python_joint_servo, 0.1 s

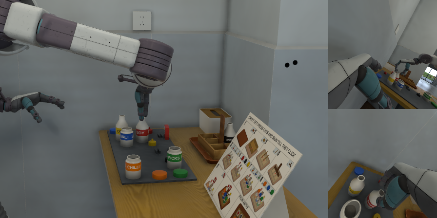R joints 84 55 -90 108 61 -39 19, 667 -151 132, 3 3 -100, 73 68 5, 36, tips 21 29 153, 34 86 155, 9 86 154. L joints -27 29 -4 134 80 -11 0, 372 115 139, 35 -85 -38, -92 -25 -29, 119, tips 21 14 152, 30 -130 154, 6 -130 154. Torso joints 531. Base. Camera -662 -1641 672, 68 69 -25, 72 -69 2
right.servo_j([1.466, 0.964, -1.571, 1.893, 1.057, -0.685, 0.338])
right.gripper.move(0.036)
right.move_thumb(0.021, 0.029, 0.153)
right.move_index(0.034, 0.086, 0.155)
right.move_middle(0.009, 0.086, 0.154)
left.servo_j([-0.469, 0.515, -0.073, 2.339, 1.403, -0.186, -0.008])
left.gripper.move(0.119)
left.move_thumb(0.021, 0.014, 0.152)
left.move_index(0.030, -0.130, 0.154)
left.move_middle(0.006, -0.130, 0.154)
torso.move(0.531)
base.move(0.000, 0.000, 0.000)

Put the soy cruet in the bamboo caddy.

right.servo_j([1.440, 0.958, -1.575, 1.879, 1.032, -0.661, 0.344])
right.gripper.move(0.030)
right.move_thumb(0.021, 0.033, 0.153)
right.move_index(0.034, 0.081, 0.155)
right.move_middle(0.009, 0.081, 0.154)
left.servo_j([-0.470, 0.517, -0.075, 2.339, 1.407, -0.183, -0.012])
